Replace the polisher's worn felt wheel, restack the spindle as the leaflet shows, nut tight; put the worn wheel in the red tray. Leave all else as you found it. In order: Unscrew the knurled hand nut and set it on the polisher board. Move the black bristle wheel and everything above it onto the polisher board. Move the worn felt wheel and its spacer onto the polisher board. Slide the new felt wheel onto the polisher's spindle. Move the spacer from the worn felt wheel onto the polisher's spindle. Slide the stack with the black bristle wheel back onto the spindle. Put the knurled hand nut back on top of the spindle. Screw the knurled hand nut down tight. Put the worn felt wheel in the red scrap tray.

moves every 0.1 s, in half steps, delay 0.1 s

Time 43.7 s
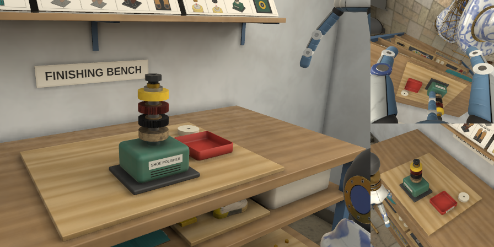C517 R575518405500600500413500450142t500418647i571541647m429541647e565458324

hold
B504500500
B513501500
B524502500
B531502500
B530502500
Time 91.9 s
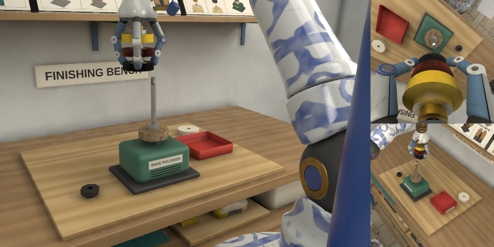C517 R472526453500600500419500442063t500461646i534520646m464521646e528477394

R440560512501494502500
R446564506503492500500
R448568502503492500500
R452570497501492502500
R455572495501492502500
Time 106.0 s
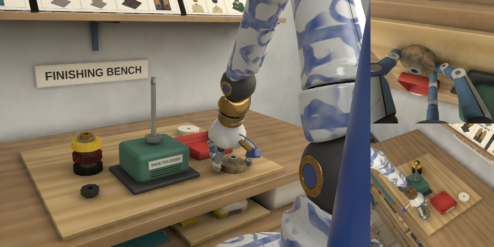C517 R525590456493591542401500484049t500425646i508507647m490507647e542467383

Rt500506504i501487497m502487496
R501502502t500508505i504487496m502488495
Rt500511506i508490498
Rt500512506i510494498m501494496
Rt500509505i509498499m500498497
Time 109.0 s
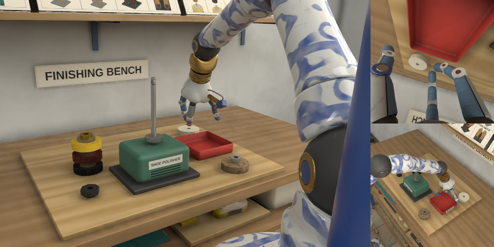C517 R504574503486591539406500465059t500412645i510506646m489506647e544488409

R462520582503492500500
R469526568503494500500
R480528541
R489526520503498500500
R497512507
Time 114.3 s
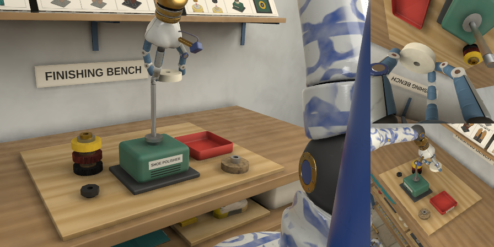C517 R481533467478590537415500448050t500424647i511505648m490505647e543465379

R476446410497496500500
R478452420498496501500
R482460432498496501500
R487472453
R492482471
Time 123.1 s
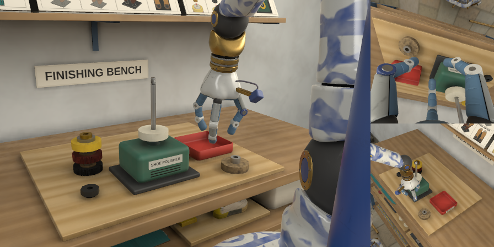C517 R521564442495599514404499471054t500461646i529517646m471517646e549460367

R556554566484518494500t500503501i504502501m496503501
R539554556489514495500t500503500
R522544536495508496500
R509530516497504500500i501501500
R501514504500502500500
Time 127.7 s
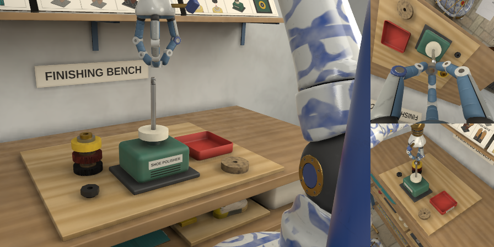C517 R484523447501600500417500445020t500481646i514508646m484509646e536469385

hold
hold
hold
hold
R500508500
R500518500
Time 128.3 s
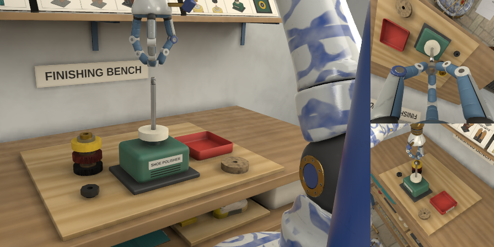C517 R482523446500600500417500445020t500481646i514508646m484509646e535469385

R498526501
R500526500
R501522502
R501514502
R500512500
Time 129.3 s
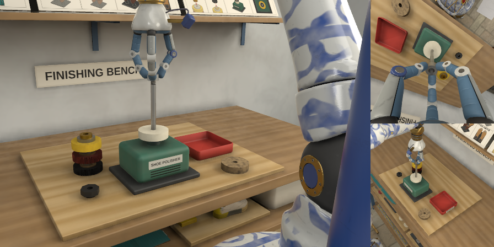C517 R482531446500600500417500445020t500481646i514508646m484509646e536469385

R500514500
R500516500
R500516500
hold
hold
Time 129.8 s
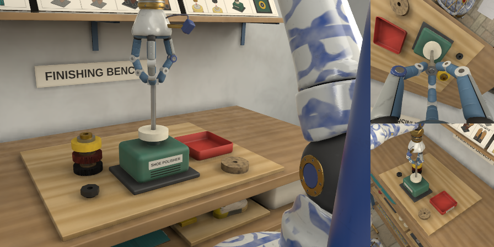C517 R482534446500600500417500445020t500481646i514508646m484509646e536469385

hold
R500500500t500516492i482489489m518488489
R500502500
R500510500
R500522500
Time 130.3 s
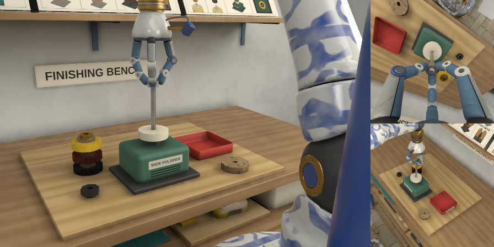C517 R482535446500600500417500445020t500481646i515508646m484509646e536469385

R501542502
R501558502
R502566499
R502564499
R503550500
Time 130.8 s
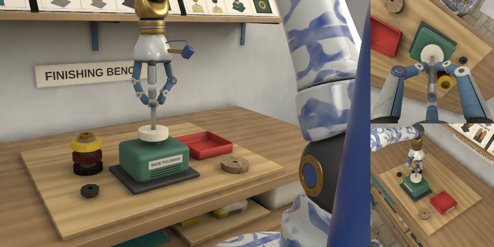C517 R482548446500600500417500445020t500481646i515508646m484509646e536470387

R500534500
R500522500
R500516500
hold
hold
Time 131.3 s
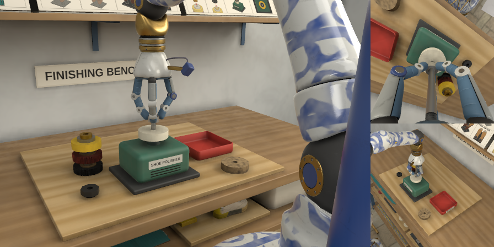C517 R482556446500600500417500445020t500481646i515508646m484509646e536471388

hold
R500500500500498500500t500512494i486492492m513490492
Rt500504498i495497498m505497498
Rt500499500i501500500m500501500
Rt500499500i501500500m499501500
R501490502500502500500t500499500i501501500m498501500
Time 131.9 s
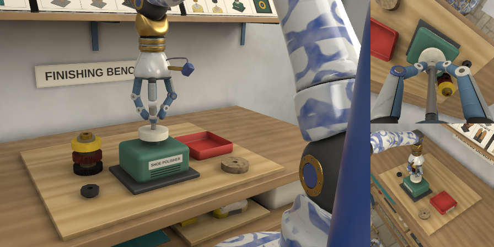C517 R482556446500600500417500444022t500480646i516508647m483509646e536471389

R500478500t500498500i501501500
R500454500t500494500i506504500m495502500
R500432500t500489500i511507499m491505500
R502414499t500484500i515509500m486508500
R500406497500498500500t500482500i516510500m484510500
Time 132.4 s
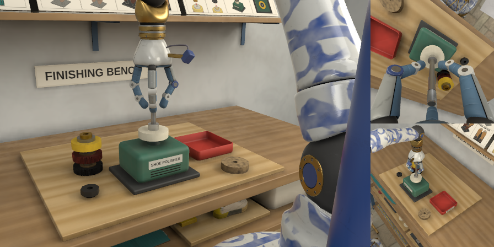C517 R482547447500600500417500445035t500473646i522512647m478512646e536470387

R497398500t500482500i516510500m483510500
R496394501500496500500t500485500i515509500m485509500
R490394500500494500500
R484398499497494500500
R475416503497494500500i502501500
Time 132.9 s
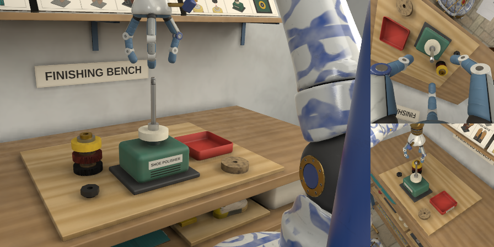C517 R481520446500600501418500442086t500448646i544526647m456525647e535469385

R466438504499494498500
R458470503500496500500
R451500503500496500500
R443534506500494500500
R436560506500494500500
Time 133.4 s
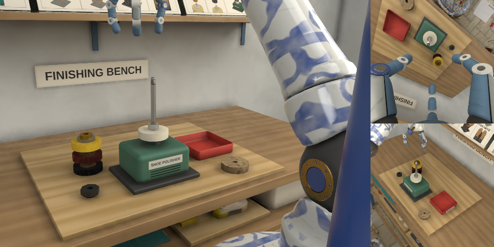C517 R472507447500600500421500439090t500447646i546527647m454526647e522478392

R437578505500494500500
R443586506500492500500
R446590506500492500500
R447594505501492502500
R449596504501492502500
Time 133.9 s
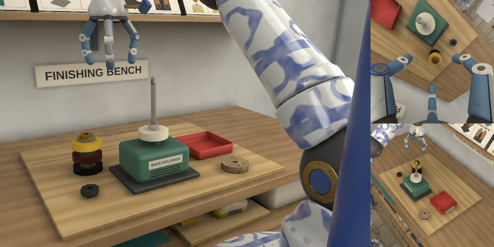C517 R457527448501600500425500434090t500447646i546527647m454526647e514485395

R453596503501492502500
R457596505501494502500
R459596504501494502500
R466586504
R475574503501496502500e489528515
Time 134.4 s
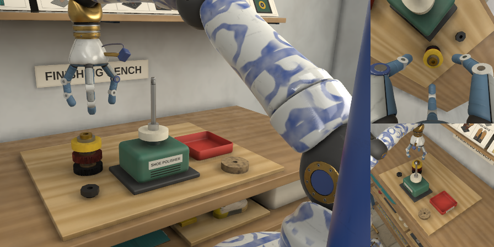C517 R446550449501600500429500429090t500447646i546527647m454526647e508493399

R486552500e496518512
R494532502
R497516500
hold
hold
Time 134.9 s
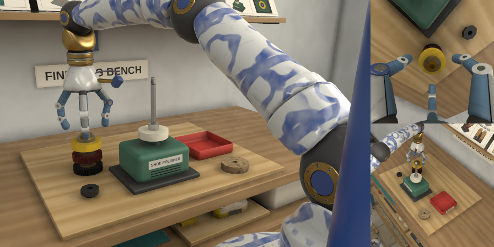C517 R441565449500600500431500428090t500447646i546527647m454526647e507498401

hold
hold
R500508503
R500520503
R500534503
R500544500
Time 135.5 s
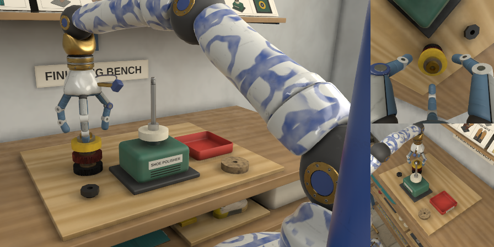C517 R440568450500600500431500428090t500447646i546527647m454526647e506499402

R500558500
R500564500
R501564502
R501558502
R500544500
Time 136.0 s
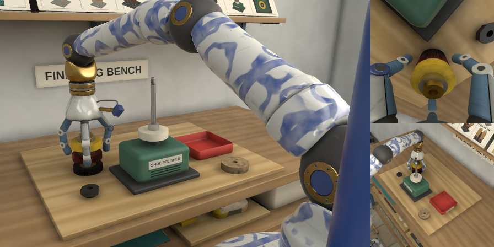C517 R440584450500600500431500428090t500447646i546527647m454526647e506503404

R499528498
R499512498
R500504500
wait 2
Rt500505500i496497500m505498500
hold
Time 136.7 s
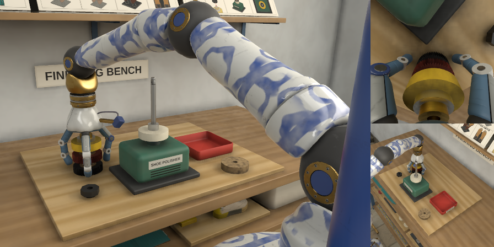C517 R440589450500600500431500428090t500447646i546527647m454526647e505505405

Rt500505500i496498500m504497500
Rt500505500i496498500m504497500
Rt500505500i496498500m504497500
Rt500505500i496497500m504498500
Rt500505500i496497500m504498500
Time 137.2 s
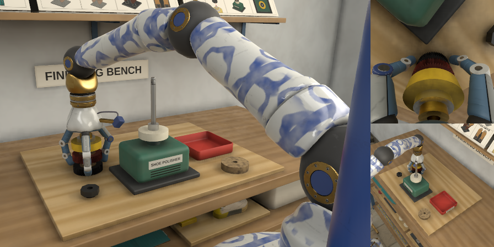C517 R440589450500600500431500428075t500455646i540523647m460523647e505505405

Rt500505500i496497500m504498500
Rt500505500i499500500m504498500
Rt500499500m504498500
Rt500501500i498499500m501499500
Rt500509498i487492497m511494497
Rt500519495i477486493m521488493
Rt500524493i470483489m528484489
Rt500523493i471483489
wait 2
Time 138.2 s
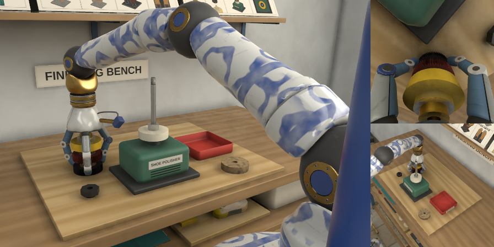C517 R440589450500600500431500428063t500461646i536521646m467519646e505505405

R502490499
R502478499
R504458499
R509440499500502500500
R516422499500504500500
R523414498499506498500
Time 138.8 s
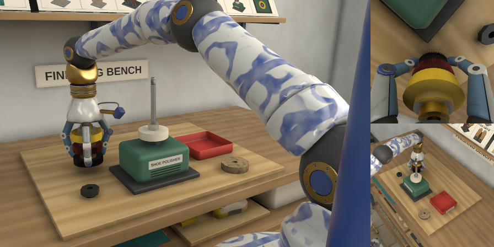C517 R441584450500600500431500428063t500461646i536521646m467519646e507501404

R528412498499508498500i472482489m527486490
R530414498500508500500
R533414499500508500500
R535416498499508498500
R537416496499508498500
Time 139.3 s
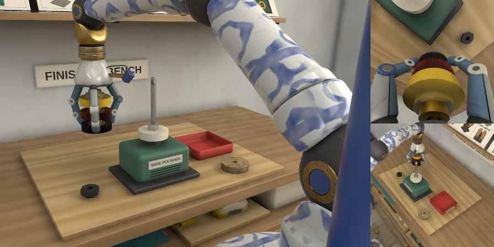C517 R448559449499600501426500433063t500461646i537521646m467519646e513490399

R539418497500508500500
R542418497500508500500
R547420497499508498500
R549424497499508498500
R554428497499508498500
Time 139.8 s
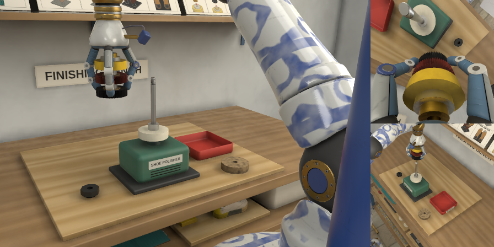C517 R459538449500600501421500439063t500461646i537521646m467519646e520481395

R563434495499506498500
R567444495500506500500
R567462495498506501500
R563480495
R547494497499502498500
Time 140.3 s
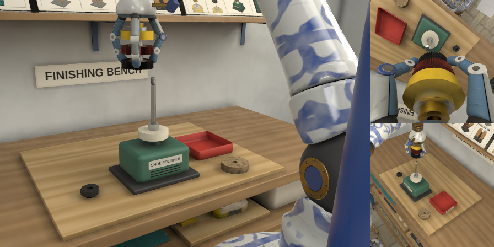C517 R475523448499600501417500444063t500461646i537521646m467519646e530473388

R528500498
R512500499
hold
hold
hold
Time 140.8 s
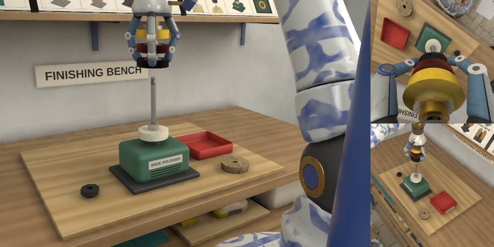C517 R482522448500600500417500444063t500461646i537521646m467519646e535470386

Ri472481489
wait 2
R500508500
R499518498
R499522498
R500522500
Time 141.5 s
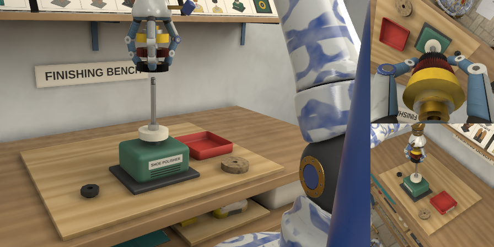C517 R482525447500600500417500444063t500461646i537520646m468519646e535470386

R502520499
R500514500
R500508500
R500508500
hold
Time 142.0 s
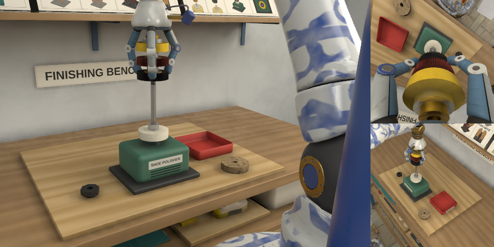C517 R482530447500600500417500444063t500461646i537520646m468519646e535470385

hold
R500498500
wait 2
R500502500
R500508500i471483489m525485490
R500510500
R502510499
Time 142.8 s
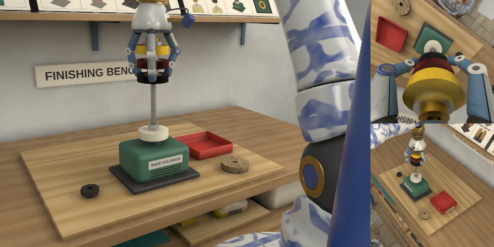C517 R482531447500600500417500444063t500461646i537520646m468519646e535470386

R500510500
R500510500
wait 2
R500506500
R500502500
R502502499
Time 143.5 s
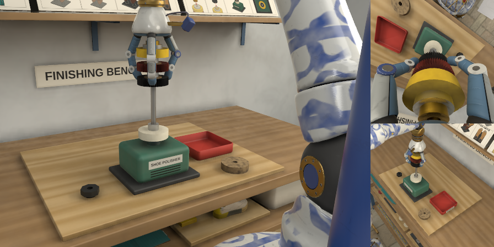C517 R482532447500600500417500444063t500461646i537520646m467519646e535470386

hold
R503502498
R503500498
R502500496e507500503
R500502497i471481488m525486490e506500505
R502502499
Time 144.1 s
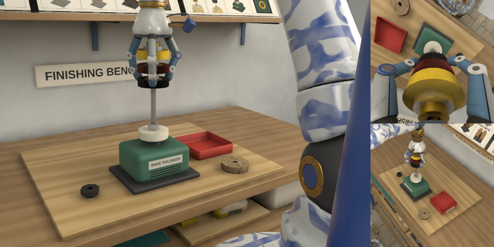C517 R482533447500600500417500444063t500461646i536521646m467519646e536469385

hold
hold
hold
R502508499
R502520499
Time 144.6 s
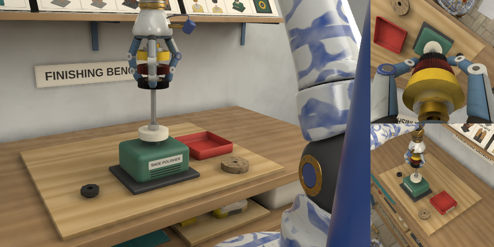C517 R482534447500600500417500444063t500461646i536521646m467519646e537469386

R502532499
R502540499
R502546499
R502550499
R502552499m525487491
